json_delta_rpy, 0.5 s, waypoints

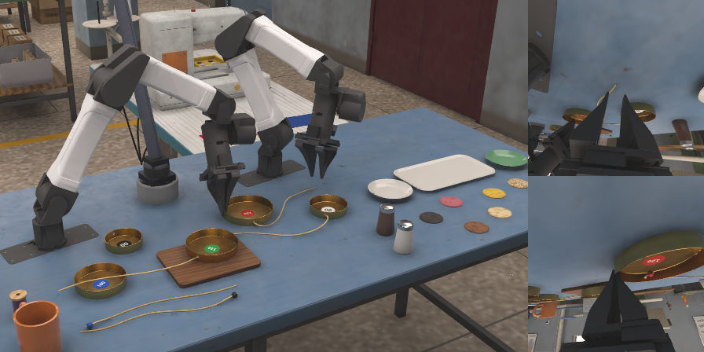R 187 63 18, 57 -19 -80, 29 96 -2, 2. L 197 343 39, 16 -37 -92, 91 40 0, 24. Camera 1367 -749 782, -71 56 -43, 61 79 1

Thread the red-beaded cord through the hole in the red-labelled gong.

{"right": {"position": {"x": 0.2, "y": -0.1, "z": 0.2}, "grip": 0.00}, "left": {"position": {"x": -1.3, "y": 2.4, "z": 11.3}}}
